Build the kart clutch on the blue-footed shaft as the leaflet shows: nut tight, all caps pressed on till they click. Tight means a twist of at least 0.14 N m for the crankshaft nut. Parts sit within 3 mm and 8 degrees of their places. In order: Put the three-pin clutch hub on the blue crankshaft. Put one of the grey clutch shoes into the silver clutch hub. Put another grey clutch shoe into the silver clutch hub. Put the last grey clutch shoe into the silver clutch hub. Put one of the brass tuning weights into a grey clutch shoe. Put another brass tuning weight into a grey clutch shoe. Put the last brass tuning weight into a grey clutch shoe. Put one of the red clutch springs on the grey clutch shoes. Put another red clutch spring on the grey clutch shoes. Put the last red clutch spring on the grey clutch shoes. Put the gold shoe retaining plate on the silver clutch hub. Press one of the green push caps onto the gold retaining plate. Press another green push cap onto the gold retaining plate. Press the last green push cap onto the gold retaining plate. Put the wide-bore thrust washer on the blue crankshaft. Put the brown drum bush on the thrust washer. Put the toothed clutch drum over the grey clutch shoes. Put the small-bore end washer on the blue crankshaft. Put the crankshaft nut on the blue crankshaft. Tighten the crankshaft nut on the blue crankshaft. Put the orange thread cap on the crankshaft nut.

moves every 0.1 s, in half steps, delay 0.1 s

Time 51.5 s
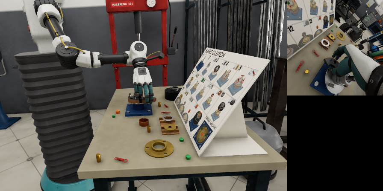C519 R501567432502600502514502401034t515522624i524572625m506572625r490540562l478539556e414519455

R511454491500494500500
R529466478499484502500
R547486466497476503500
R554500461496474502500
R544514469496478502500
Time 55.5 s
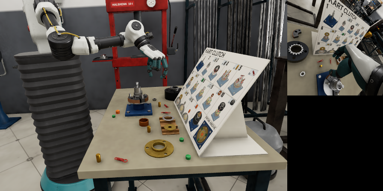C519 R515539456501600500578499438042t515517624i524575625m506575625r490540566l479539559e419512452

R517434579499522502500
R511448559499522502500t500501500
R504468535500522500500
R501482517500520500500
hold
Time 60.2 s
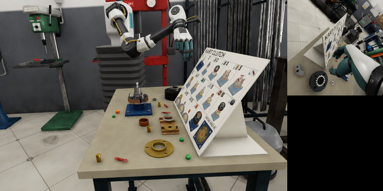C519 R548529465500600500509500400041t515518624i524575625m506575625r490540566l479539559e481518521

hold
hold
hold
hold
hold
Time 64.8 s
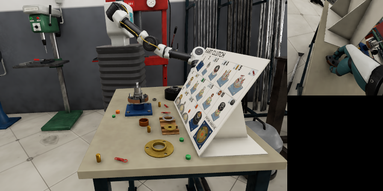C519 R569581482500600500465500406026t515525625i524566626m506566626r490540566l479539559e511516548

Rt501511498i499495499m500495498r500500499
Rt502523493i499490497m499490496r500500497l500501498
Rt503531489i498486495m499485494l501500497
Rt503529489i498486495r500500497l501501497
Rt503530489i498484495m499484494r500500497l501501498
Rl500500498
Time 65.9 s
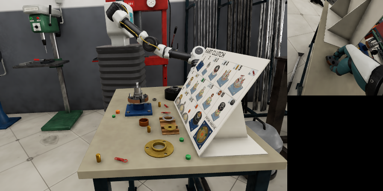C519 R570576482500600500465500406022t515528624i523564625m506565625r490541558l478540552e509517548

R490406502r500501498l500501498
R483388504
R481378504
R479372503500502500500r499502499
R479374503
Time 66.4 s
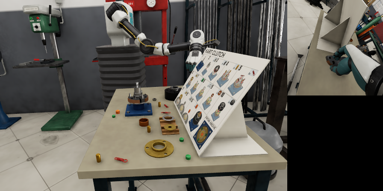C519 R566552483500600500465500406022t515528624i523564626m506565625r490542556l478541551e505520545

R482384503
R482394503
R486416504
R489438504
R495464503
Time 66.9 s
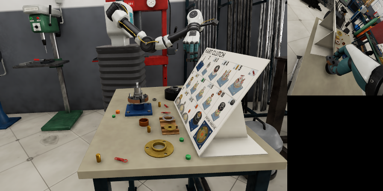C519 R563531483500600500464500407022t515528624i523564626m506565625r489543555l478541551e507516542

R496482502
hold
hold
B500500496
B500500485
B501500469
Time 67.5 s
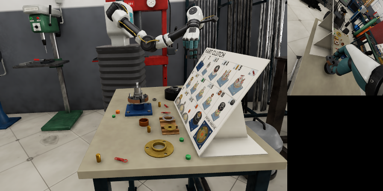C519 R561529482500600500464500407022t515528624i523564626m506565625r489543555l478541551e506515541

Rt502530488 B501499453
B501499441
B501499432
B502499427
B502499427
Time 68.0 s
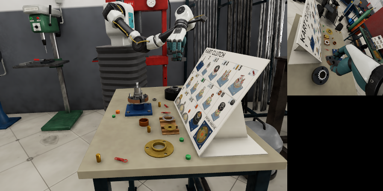C519 R533529464500600500446500416021t515528624i523564626m506565626r489543555l478541551e488515532

B501500432
B501500440
B501500453
R500494503 B501499469
B500499485
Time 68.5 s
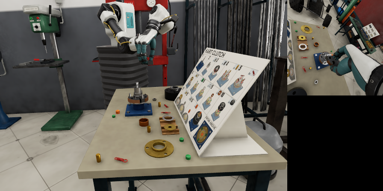C519 R499529452500600500430500429021t515528624i523564626m506565626r489543555l478541551e471515528

hold
hold
hold
hold
hold
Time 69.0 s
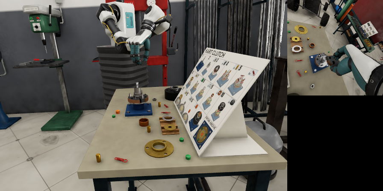C519 R496529451500600500429500430021t515528624i523564626m506565626r489543555l478541551e471515527

hold
R494520508
R487548512
R480578517
R477586518498502499500
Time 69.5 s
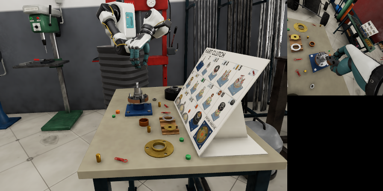C519 R494540453500600500429500430021t515528624i523564626m506565626r489543555l478541551e467520530

R479586516
R484574513
R491560508
R496546507
R499524504
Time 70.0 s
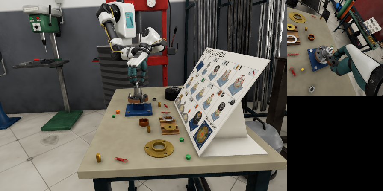C519 R491555455500600500428500430021t515528624i523564626m506565626r489543555l478541551e461527535

hold
R500496503500500500500
R500494503
hold
R499496502
R497502500500502500500
R497506500
R499508502
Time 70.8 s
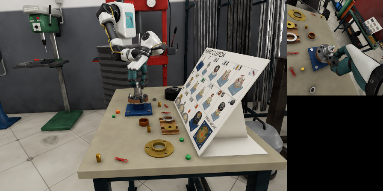C519 R491558455500600500428500431021t515528624i523564626m506565626r489543555l478541551e461527535

R499504502
hold
hold
hold
R503502505500522500500
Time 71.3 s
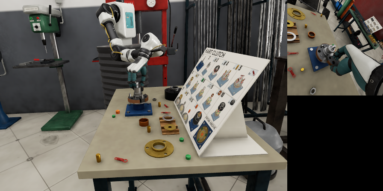C519 R491559454500600500428500431021t515528624i523564626m506565626r489543555l478541551e461527535

R508508506500542500500
R512510508500552500500
R510510506499548502500
R506512505500530500500
R502516504500510500500
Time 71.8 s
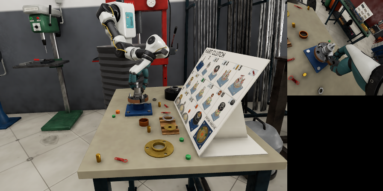C519 R493562455500600500409500458021t515528624i523564626m506565626r489543555l478541551e470520532

R496516502500478500500
R490514499500456500500
R487510500498448499500
R490504499498454499500
R494500500498470499500
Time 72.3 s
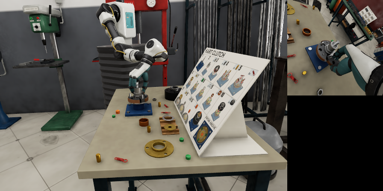C519 R491567455500600500424500435021t515528624i523564626m506565626r489543555l478541551e462527536

hold
R500496503500498500500t503529489m499484492
hold
hold
R499496504t501516496i499492498m500492497
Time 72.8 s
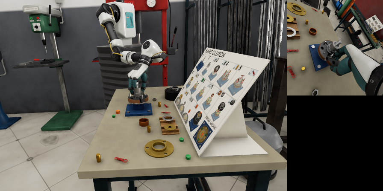C519 R491567454500600500427500431022t515528624i523564626m506565625r489543555l478541551e461528536

Rt499500500i500499500m500500501
Rt500498500i500502500m500502500
Rt500497500i500504500m500504500
Rt500496499i500506499m500506499r500499502l500499501
Rt500496500r501496503l501498505
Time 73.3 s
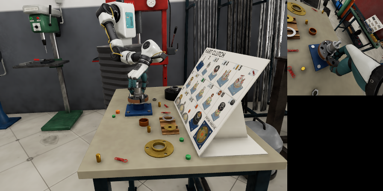C519 R491567454500600500427500431029t515524624i523568626m506568626r489543556l478541551e461528536

Rt500498500m500502500r500499505l501499504
Rt501500500r500499504
R499486502i501500500m500499500r500500506l500499504
R499466502l500499504
R498456514500496500500t500501500r500500504
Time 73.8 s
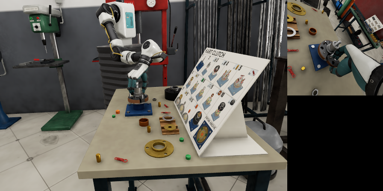C519 R491565454500600500427500431034t515522624i524571625m506571625r490540564l478539558e461528536

R497466537500488500500l501500502
R497484560500478500500
R498492574500474500500
R496504567500476500500
R497520547500484500500
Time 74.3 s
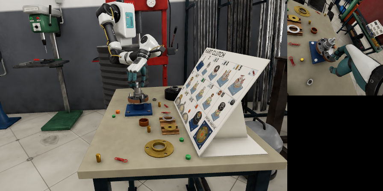C519 R491561465501600500438500422033t515523624i524571625m506571625r490540566l479539560e454535544

R495532522502488501500
R487530502500490500500
R477520491500486500500
R468508486500482500500
R464500480500478500500
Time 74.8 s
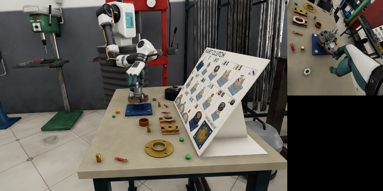C519 R487567468500600500449500414032t515523624i524569625m506571625r490540566l479539560e446538547

R464498477500476500500i500502501
R474496472500476500500i500502501
R484496473500478500500
R495496472500486500500
R508496472
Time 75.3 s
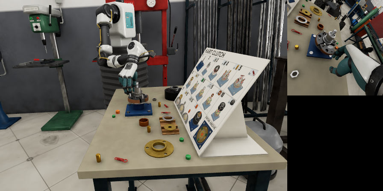C519 R481567462500600500464500407033t515523624i523571626m506571625r490540566l479539560e435536542

R514496478498498499500
hold
R507500495
Ri501502500
hold
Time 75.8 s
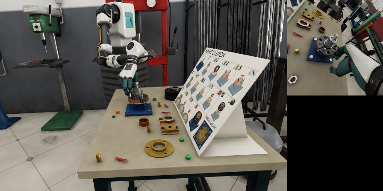C519 R482567458500600500465500406033t515523624i523570625m506571625r490540566l479539560e437535540

R499496504
R495486512
R489470519
R486446520i500499500
R488430514
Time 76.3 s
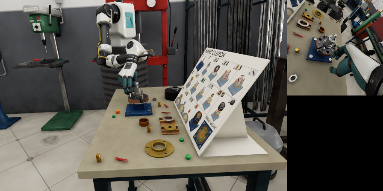C519 R481564460501600500465500406034t515523624i524572626m506571625r490540566l479539560e434535540

R495428506
R500440503
R502464501
hold
hold
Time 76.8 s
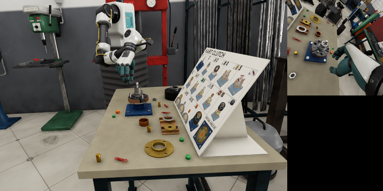C519 R480552461500600500465500406033t515523624i524571625m506571625r490540566l479539560e434533537

R500496503
hold
B499499500
B498497501
B495494503
B492490505
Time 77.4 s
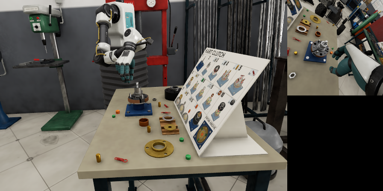C519 R479551461500600500466500406033t515523624i524571625m506571625r490540566l479539560e433533536

B489486507
B487483509
B485481511
B483478512
B481474513
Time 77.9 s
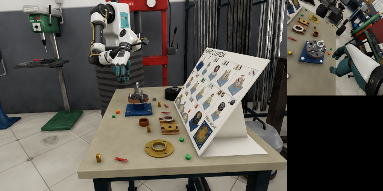C519 R473551458500600500469500405033t515523624i524571625m506571625r490540566l479539560e425533532

B479472515
B477470516
B475468517
B473465518
B473464518
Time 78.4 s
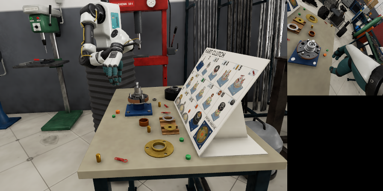C519 R464552453500600500474500403033t515523624i524571625m506571625r490540566l479539560e411533524

B472463519
B472463519
B471462520
B471462520
B470461520
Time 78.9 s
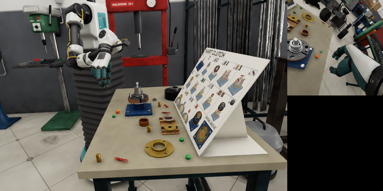C519 R452551446500600500481500402033t515523624i524571625m506571625r490540566l479539560e395533513

B471461520
B472462519
B473464519
B474466518
B475468517
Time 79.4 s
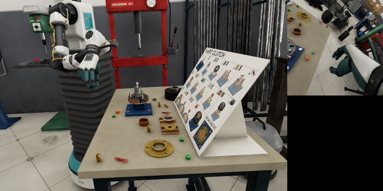C519 R441551437500600500489500401033t515523624i524571625m506571625r490540566l479539560e380533501

B476469516
B478472515
B480474514
B482477512
B485480510
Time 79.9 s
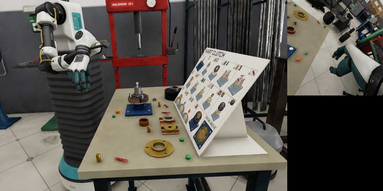C519 R434551432501600500493500400033t515523624i524571625m506571625r490540566l479539560e369533491

B487483509
B489486507
B492490505
B495493504
B497496502
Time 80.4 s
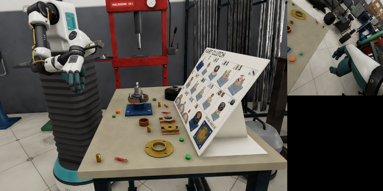C519 R430551429501600500496500400033t515523624i524571625m506571625r490540566l479539560e364533487

B500495505
B503488513
B506476525
B509465537
B512456547
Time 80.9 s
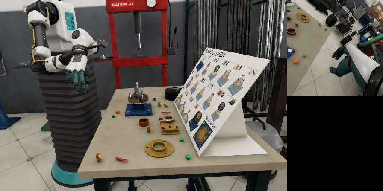C519 R442551424501600500504500400033t515523624i524571625m506571625r490540566l479539560e369533477

B514450552
B514447555
B514448555
B513452551
B511459544
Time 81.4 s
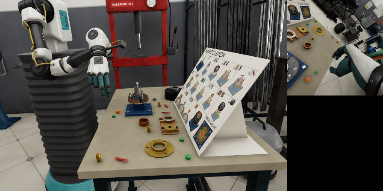C519 R466552414500600500521500402033t515523624i524571625m506571625r490540566l479539560e387533454

B508468534
B505479522
B503491510
hold
hold
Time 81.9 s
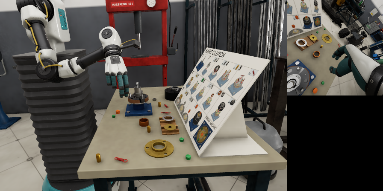C519 R477551413500600500528500404033t515523624i524571625m506571625r490540566l479539560e396533447

hold
hold
hold
hold
hold
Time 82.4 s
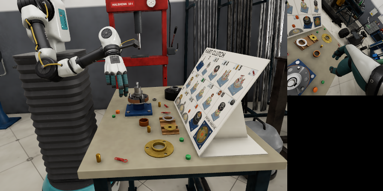C519 R477552412500600500528500404033t515523624i524571625m506571625r490540566l479539560e395533446

hold
R494502479500502500500t500504500i500495500m500495500
R489510451
R482516419500504500500t500501500i499499500m500499500
R478520403500506500500t500508499i499496499m500497499r500500499l500500499
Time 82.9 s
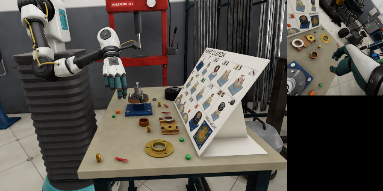C519 R475554405500600500526500404026t515526624i524567625m506567625r490540566l479539560e392530439

R475522393500508500500t500501500i500499500m500499500r500499500l500501500
R475524387500508500500t500505499i500496499m500496499r500500499l500500499
R475524387498508499500t500498500i500501500m500501500r500500501l500500501
R476524388498506499500
R477522394497506500500t500497501
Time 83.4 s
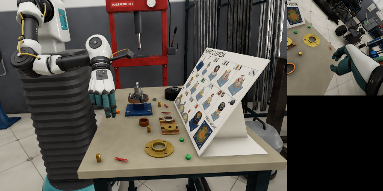C519 R469561375500600501520501402023t515528624i523566625m506566625r490540566l479539560e386519425

R479520398497506500500
R481520408498506499500
R482518419498506499500
R487524444
R493524471
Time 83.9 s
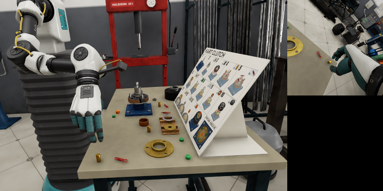C519 R465566356500600500516500401024t515527624i523566625m506567625r490540566l479539560e390515422

R498518493
R499506502
hold
hold
R499512502
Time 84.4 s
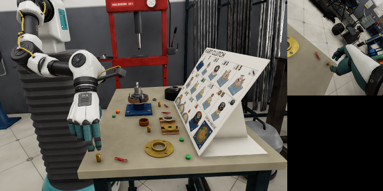C519 R465569355500600500516500401024t515527624i523566625m506567625r490540566l479539560e391516423

R497526500
R499532502
R499528502
R500526503
R499520502
